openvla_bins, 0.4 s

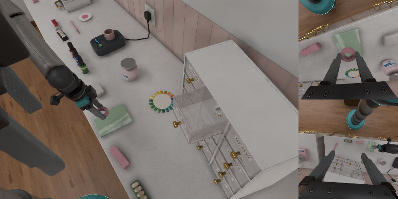R -122 35 233, 8 58 81, -54 -66 53, 80. L -180 45 782, 32 47 82, -33 -76 56, 40. Camera 738, -8 -58 -81

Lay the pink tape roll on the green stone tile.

128 128 128 128 128 128 255 130 153 165 128 128 128 98
